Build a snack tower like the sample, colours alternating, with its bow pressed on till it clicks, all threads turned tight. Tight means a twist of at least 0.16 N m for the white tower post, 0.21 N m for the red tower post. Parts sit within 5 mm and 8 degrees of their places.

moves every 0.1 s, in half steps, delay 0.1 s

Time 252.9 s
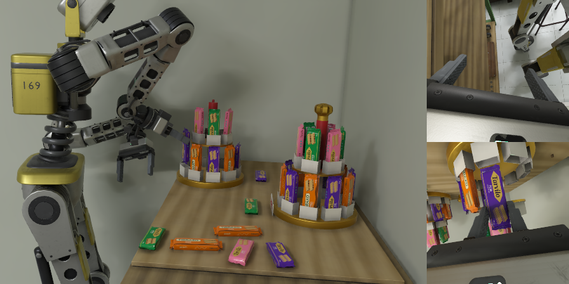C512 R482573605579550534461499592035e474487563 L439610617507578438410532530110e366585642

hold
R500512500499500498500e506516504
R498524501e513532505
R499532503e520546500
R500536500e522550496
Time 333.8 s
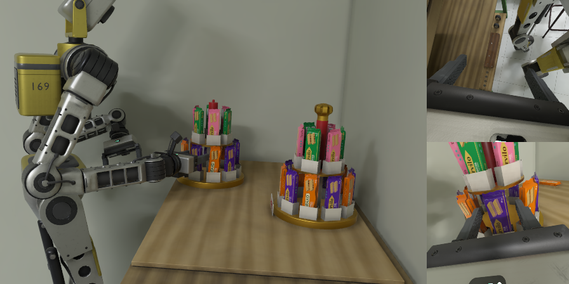C512 R492582596551500586586500449062e400582514 L428610628523578442406532506110e350585633

R485498467498498501500
R486486442496494500500
R499472423494490501500
R526456419486486502500
R554442423478486506500
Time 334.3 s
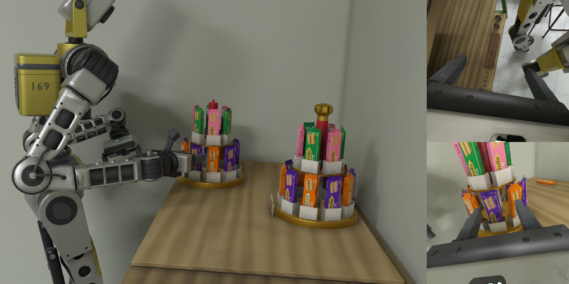C512 R490578581546504588589498454063e398577504 L428610628523578442406532506110e350585633

R568436424475492508500
R567438422472500511500
R567438422472508511500
R570438423473516513500
R571440420473526513500
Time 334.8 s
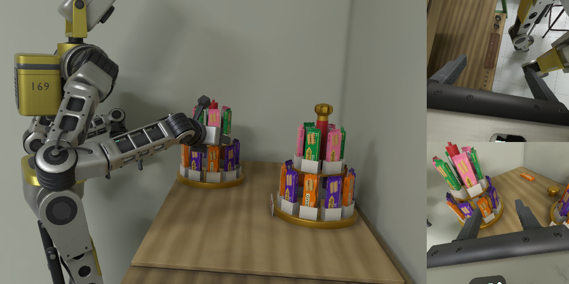C512 R508561560543531585590495456063e422563479 L428610628523578442406532506110e350585633

R571440420477532513500
R571440420484540512500
R569440421486546509500
R567440422493550508500
R566440424498554505500
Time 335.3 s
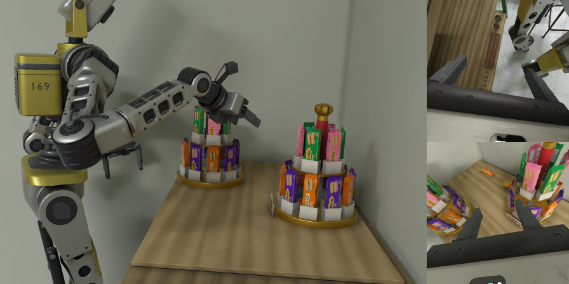C512 R527544538564550558570494429063e437549470 L428610628523578442406532506110e350585633

R561444429504556503500
R555450434507552501500
R540462450507540501500
R525476468506526499500
R511488486504512498500
